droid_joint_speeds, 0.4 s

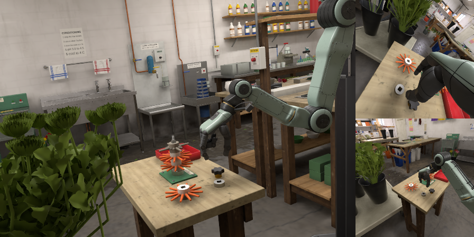R joints 20 9 116 1 -88 -2, 586 -155 129, 1 0 -100, 95 -30 1, 37, tips 19 18 149, 20 94 150, 8 53 89, -14 49 79. Torso joints 674. Camera 1179 721 508, -45 -87 -21, -87 48 -12

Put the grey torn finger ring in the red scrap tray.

[0.19, 0.41, 0.03, 0.12, -0.44, -0.12, 0.68, 0.000, 0.000, 0.000, 0.000, 0.000, 0.000, 0.000, 0.000, 0.000, 0.000, 0.000, 0.000, 0.000]
